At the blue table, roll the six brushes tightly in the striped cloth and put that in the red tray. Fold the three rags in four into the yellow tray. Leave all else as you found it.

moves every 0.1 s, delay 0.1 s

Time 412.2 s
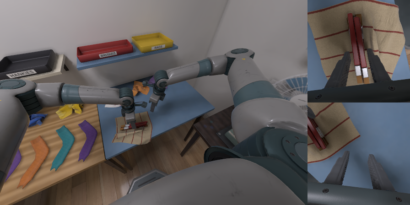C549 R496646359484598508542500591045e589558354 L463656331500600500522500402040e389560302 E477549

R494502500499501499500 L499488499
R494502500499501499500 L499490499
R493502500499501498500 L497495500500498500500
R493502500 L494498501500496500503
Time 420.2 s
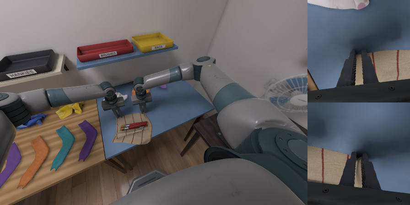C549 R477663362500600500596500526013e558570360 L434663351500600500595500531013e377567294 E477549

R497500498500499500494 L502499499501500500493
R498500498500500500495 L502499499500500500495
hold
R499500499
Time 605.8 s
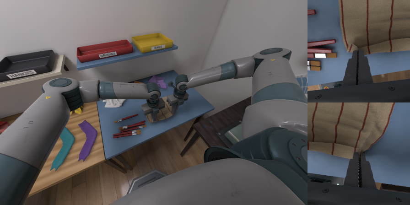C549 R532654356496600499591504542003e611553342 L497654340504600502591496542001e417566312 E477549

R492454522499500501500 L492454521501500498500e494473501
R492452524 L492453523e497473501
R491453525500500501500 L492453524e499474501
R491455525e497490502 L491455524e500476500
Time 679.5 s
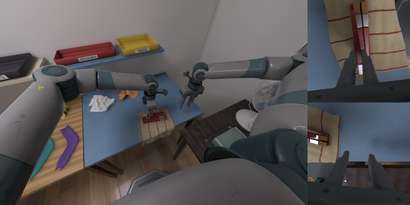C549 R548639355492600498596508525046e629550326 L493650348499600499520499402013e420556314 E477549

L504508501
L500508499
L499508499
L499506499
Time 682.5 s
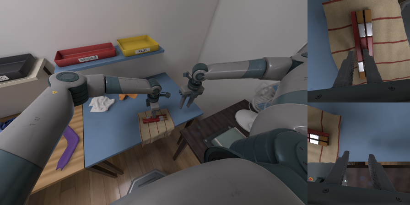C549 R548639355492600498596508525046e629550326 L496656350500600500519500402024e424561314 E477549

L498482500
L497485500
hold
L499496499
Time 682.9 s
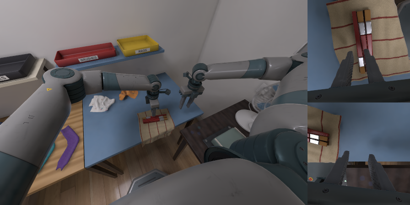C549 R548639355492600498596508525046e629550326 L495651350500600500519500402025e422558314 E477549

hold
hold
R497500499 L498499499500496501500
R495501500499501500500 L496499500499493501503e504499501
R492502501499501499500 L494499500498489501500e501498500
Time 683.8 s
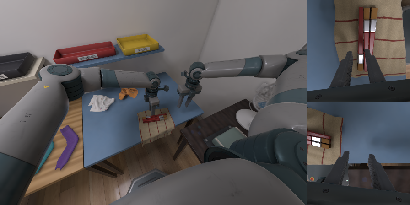C549 R545639356493600496597508524046e625549330 L493649351499600497535498406028e422555314 E477549

R488503503498500498500 L491499502498482502504
R487504503498500498500 L490500502497481502500
R486504503497501498500e482498516 L490499502497480502500
R485504503497501498500e479498517 L489499502497480502500
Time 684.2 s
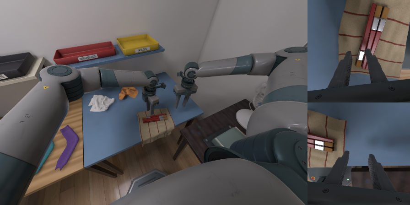C549 R540641358495600493597506523046e620549335 L490649352498600494555496417032e422556314 E477549

R485504503497501498500e480499516 L489499502498479502503
R485505504498501498500e481499515 L489500502497479502500
R485504504498501499500 L489500502497478502500
R485504504497501499500 L489500502497478502500
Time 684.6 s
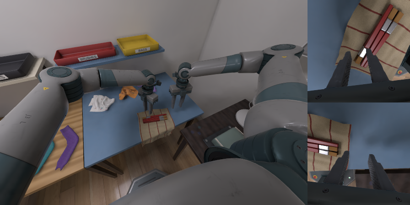C549 R535643359497599489597505522046e613549340 L486650353497599489575495434035e421557314 E477549

R485505503497501498500 L489500502497478502503
R484505504497501498500 L489499502497478502500
R484504503498501498500 L489499503497478502500
R485504503498501498500 L489499502497479502500
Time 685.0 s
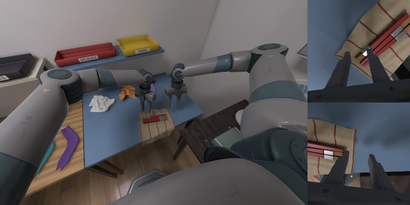C549 R530646361499599486598504520046e606551345 L482651354498599485591495458038e420559313 E477549

R486504503498500498500 L490499502497480502504e498502499
R487504503497500498500e480503511 L490499502498480502500e498501500
R487504503e480502510 L491499502498481502500e499501500
R487503503498501499500 L491499502498482501500e498502500
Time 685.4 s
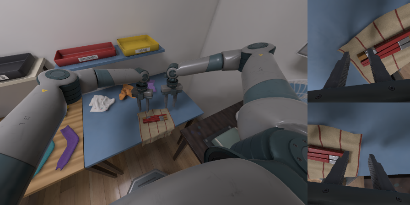C549 R525647363502598482598502520046e599551349 L479650355500598481599496483042e418558313 E477549

R488503503498501499500 L492499501498483501500
R489503503498501499500 L492500501498484501500
R489502502498501499500 L493499501498485501503
R490502502 L493499501498487501500
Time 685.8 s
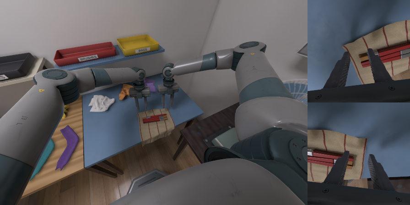C549 R521649364503598479598501519046e593551352 L476650357503598479600498505042e417558313 E477549

R492502501499500499500 L494499501498488501500
R493501501499500499500 L495499500499490501500
R494501500499500499500 L497499500499492501500
L498499500
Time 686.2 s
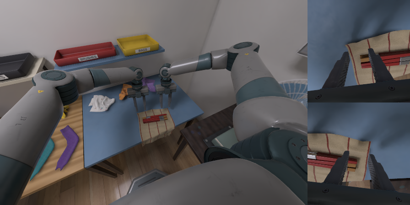C549 R518650365504597477598500518046e589552354 L474650357505597477598500521045e415559312 E477549

hold
hold
hold
hold
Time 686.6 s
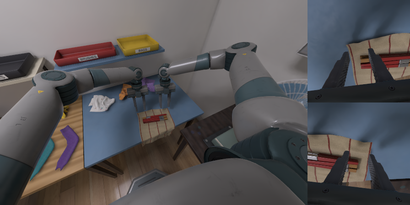C549 R517650366504597477598500518046e587553354 L473650358506597476597500525045e415559312 E477549

R499499499 L499499498
R497499499 L497499498500499500500 B500500498
R493499500500499500500 L493499497500498500500 B500500495
R489498500500498500500 L490498497500498500500 B500500492
R485498500500497500500 L486498496500497500500 B500500488
R482499500500497500500 L482499495500497500500 B500500485
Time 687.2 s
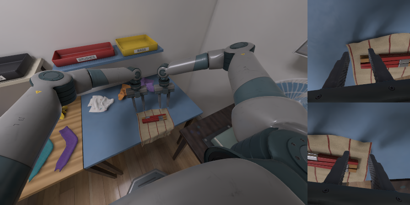C549 R515650366505597477598500519046e586553355 L472650357506597476596500526045e413559312 E477549

R479499500500496500500 L479499494500496500500e483496495 B500500483
R476499500500495500500 L477499493500495500500 B500500481
R473499499500495500500 L475499492500495500500 B500500479
R472499499501495500500 L474500491500495500500 B500500479
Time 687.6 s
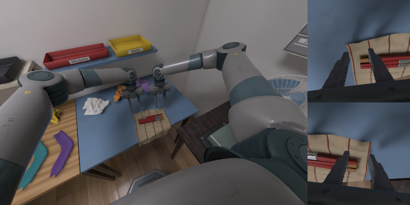C549 R508651366506597477597500524046e578554357 L465651356507597477595500531045e407558310 E477549

R471499499501495500500 L474499490500495500500 B500500479
R471498499501495500500 L474499490500495500500 B500500478
R472499498500495500500 L475499490500495500500 B500500479
R474499497500495500500e471501504 L477499491500495500500 B500500480
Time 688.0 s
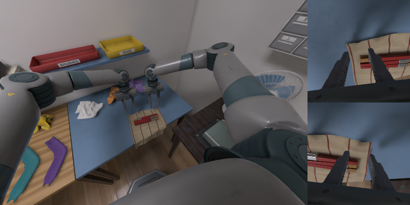C549 R498651367508597478595500530046e569555359 L456651353509597477593500537045e397557306 E477549

R477499497500495500500 L479499491500495500500 B500500482
R480499497500496500500 L481499492500496500500 B500500485
R483499497500497500500 L484499492500497500500e488497494 B500500488
R486499497500498500500 L488499494500498500500 B500500491
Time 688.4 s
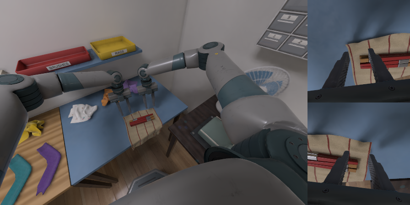C549 R489651366509597478593500536046e560555361 L448651350510597478590500543045e390556303 E477549

R491498498 L492498496 B500500494
L496498497500499500500
hold
hold
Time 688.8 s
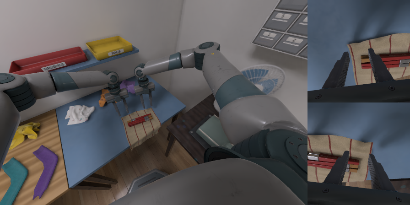C549 R485650366509597478593500538046e556555361 L445650349511597478590500544045e387554301 E477549

hold
R500499498500497501500 L500499499501503500500
R500499498500493501497 L501499499501507499497
R500499498500490502500 L502499498501511499500
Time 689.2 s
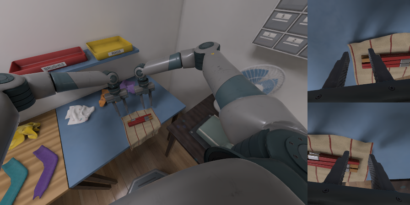C549 R485650365509597478592500539044e556555361 L444650349510597478590500543045e387554301 E477549

R500500498500488502500 L502500498502513498500
R500500498500486502500 L502500499502514498500
R500500497500485502496 L501500499502515498496
R499499497501484503500 L502499499502517498500
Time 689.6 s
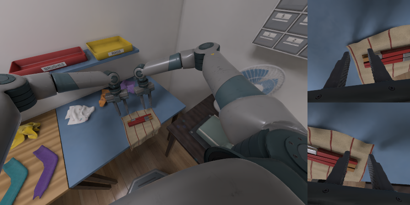C549 R485650365510597480584502553039e556555361 L445650349509597479596497528038e387555301 E477549

R500499497501483503497 L502499498503518498497
R500499497500482504500 L502499498503519498500
R500499497500481504497e497501500 L502500498503519498500e503501502
R499500498500480504500 L502500499503520498500
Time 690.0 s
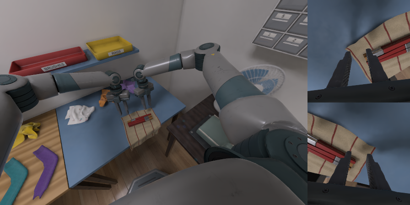C549 R486650364510598482571506570033e557556361 L446650348507598480600494505035e387556302 E477549

R499500498501479503500 L502500500503521498495
R500500497500479503500 L502500499503522497500
R500499496500479504495 L503500498503522497497
R500499497500479504500 L503499499503522497500e502502501
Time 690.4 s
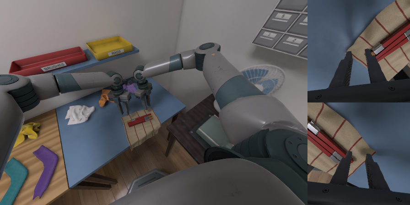C549 R485651364510598485550508586028e557555361 L447651348505598482597491478027e388556302 E477549

R499499497500479504497 L503499499503522498497
R499500497500479504500 L503499499503522498500
R499500497501479504497e500500500 L503500499503521497500
R499500496501480503500 L503500499503521497500
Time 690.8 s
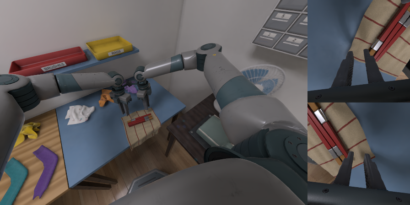C549 R485651363508599488525510596022e558556361 L448651348503599485587490452024e388556302 E477549

R499500496500480503500 L504500499503520497495
R499500497500481503500 L504500499503520498500
R499500497500481504496 L504500499503519498500e502499501
R499500496500483504500 L504500499503518498500
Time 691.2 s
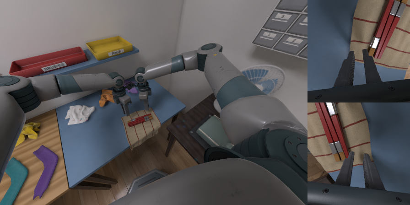C549 R485651362507599490499510600018e559556361 L450651349503599487571489431019e388557302 E477549

R499500496500484503500 L503500499503517498496
R498500496500485502500 L504500499502516498500
R498500496500486502496 L504501499502515498500
R498501496500487502500 L504501499502513498500
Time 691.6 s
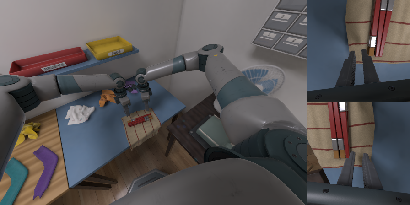C549 R484652361505600492479509597014e560557361 L451652349503599490555490417015e388557302 E477549

R498501496500489502500e500501500 L504501498502511499500
R498501496501491502500e499500500 L504500498502509499500
R498500496501493502500e499501500 L504501498501508499497
R498500496500494501500e498502500 L504501499501506499500
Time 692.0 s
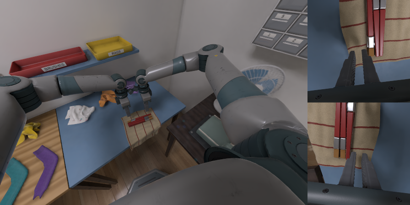C549 R484653360504600493465508594014e561557360 L452653349503600492543491410015e389558302 E477549

R497502496e497503500 L505502499
R496504496500498500500e494504501 L506504500
R495508495e493506500 L506508499500501500500
R496512495e494510500 L506512499
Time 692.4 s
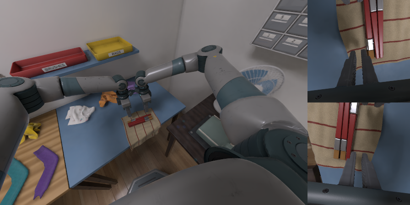C549 R483654359503600493461508592014e560557361 L454654349503600492539491408012e390558303 E477549

R496512496e493509500 L505512500
R498514497e494510500 L503514499
R498511498 L501512499
R499510499 L500510498
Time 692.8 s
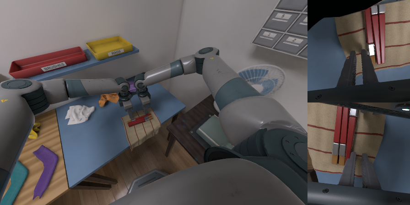C549 R481658358503600493461508592014e558560361 L456658349503600492538491408012e392561304 E477549

R500510498 L500509498
R500508498 L500507499
R500506498 L500506499
hold
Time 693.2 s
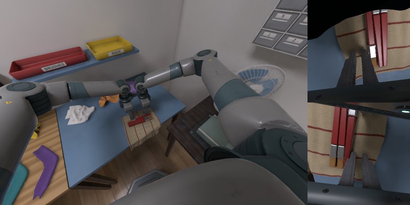C549 R481662358503600493461508592014e557562360 L456662349503600492538491408012e392564304 E477549

hold
R500501499 L499500499
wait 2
R500501499500500500503 L500499498500500500505
R500501498500500500506 L500499497500500500509
